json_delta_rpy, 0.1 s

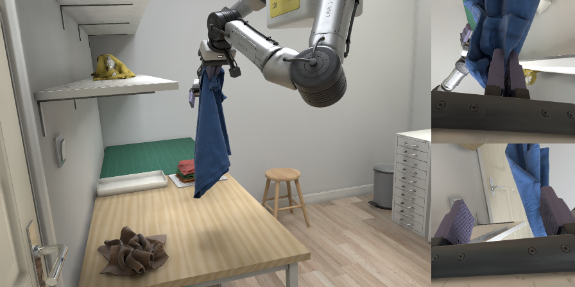R 299 -290 438, 30 67 -68, -90 43 3, 86. L 329 -1 556, 8 -70 -71, 99 10 1, 4. Base. Camera 592 1068 576, -23 -95 -22, -97 25 -6

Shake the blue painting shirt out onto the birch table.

{"right": {"position": {"x": -0.8, "y": -2.1, "z": -5.1}, "rotation": {"roll": 0.4, "pitch": -0.2, "yaw": 0.9}}, "left": {"position": {"x": 0.4, "y": 0.0, "z": 1.5}, "rotation": {"roll": 0.0, "pitch": 0.0, "yaw": -0.5}, "grip": 0.01}}
